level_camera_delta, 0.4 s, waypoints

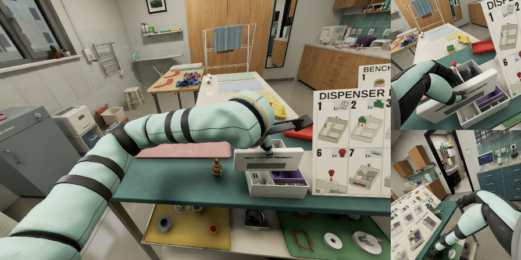R 498 144 -131, -1 38 92, 100 1 0, 81, tips 13 -10 103, 18 89 104, 3 90 105. L 161 276 287, 46 89 -6, -8 -2 -100, 12, tips 13 -26 105, 20 -50 105, 5 -51 105. Base. Head 25 21. Camera 436, -6 55 83, 99 11 0

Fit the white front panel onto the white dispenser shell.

R500500500500500500500 L535533450500499500488t502489497i499507498m499504498 E499500
